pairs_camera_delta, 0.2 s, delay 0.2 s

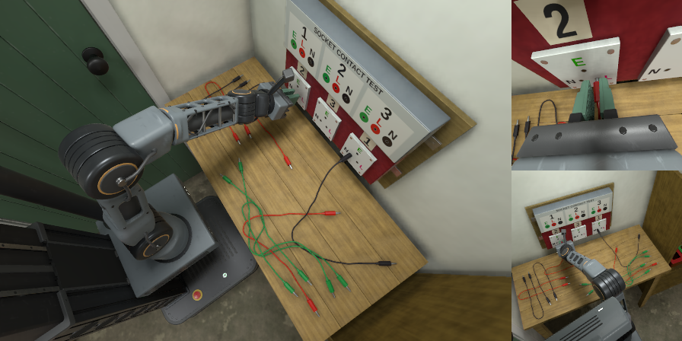R 105 -216 742, 75 -29 59, 56 76 -33, 12. Base. Camera 1541, -7 -36 -93

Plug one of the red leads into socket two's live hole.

position x=+10 y=-7 z=+1 rotation rx=+0.5 ry=+0.6 rz=-0.2 grip=-12 | base forward=+0 left=+0 turn_left=+0.0
